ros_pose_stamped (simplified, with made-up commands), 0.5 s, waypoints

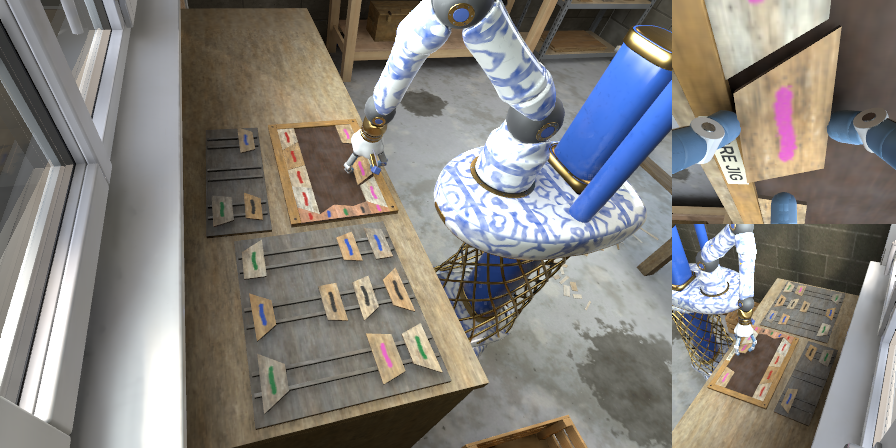R 336 -244 27, -5 -34 -94, 86 -50 13, 62, tips 0 -38 146, 32 19 146, -37 21 146. Base. Camera 702 587 781, -23 -61 -76, -96 25 10
pose: {position: {x: 0.3355, y: -0.2439, z: 0.0275}, orientation: {x: 0.858, y: 0.483, z: -0.107, w: 0.137}}
gripper: {position: 0.0623}
thumb: {thumb_x: 0.0000, thumb_y: -0.0375, thumb_z: 0.1461}
index: {index_x: 0.0323, index_y: 0.0187, index_z: 0.1462}
middle: {middle_x: -0.0370, middle_y: 0.0212, middle_z: 0.1462}
base: {forward: 0.0000, left: 0.0000, turn_left: 0.000}

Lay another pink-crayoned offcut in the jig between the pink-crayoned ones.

pose: {position: {x: 0.3346, y: -0.2435, z: 0.0276}, orientation: {x: 0.856, y: 0.487, z: -0.106, w: 0.137}}
gripper: {position: 0.0727}
thumb: {thumb_x: 0.0000, thumb_y: -0.0485, thumb_z: 0.1471}
index: {index_x: 0.0413, index_y: 0.0237, index_z: 0.1462}
middle: {middle_x: -0.0340, middle_y: 0.0202, middle_z: 0.1472}
base: {forward: 0.0000, left: 0.0001, turn_left: 0.000}
